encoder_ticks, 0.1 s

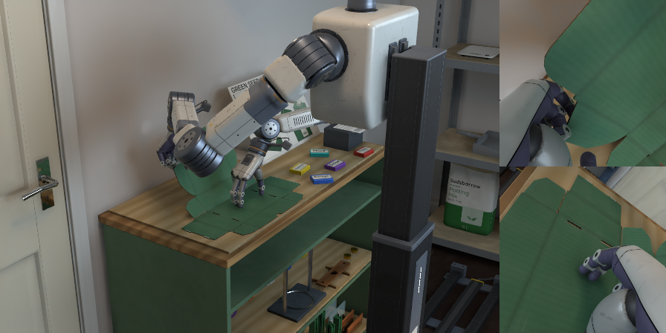R joints 28 29 -66 96 54 -53 -28, 399 -25 29, -3 -6 -100, 18 98 -7, 85, tips 15 -4 124, 24 97 125, 7 96 124, -10 40 66, -22 39 59. L joints 42 26 -52 88 38 -85 35, 545 123 134, -36 7 -93, -92 16 37, 25, tips 16 -19 106, 16 -74 107, 6 -44 73, -10 -41 66, -21 -39 60. Torso joints 889. Base. Camera -677 1542 903, 53 -76 -38, -82 -57 0
2371,2382,1302,3135,2661,1442,1728,85,15,-4,124,24,97,125,7,96,124,-10,40,66,-22,39,59,2524,2340,1452,3052,2483,1082,2441,25,16,-19,106,16,-74,107,6,-44,73,-10,-41,66,-21,-39,60,889,0,0,2048

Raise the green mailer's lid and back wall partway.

2378,2367,1292,3113,2653,1419,1738,94,15,-3,124,24,98,125,5,113,125,-10,41,66,-21,39,59,2535,2303,1446,2935,2480,1148,2392,25,16,-19,106,16,-75,107,6,-44,74,-10,-40,65,-21,-39,60,888,0,0,2048
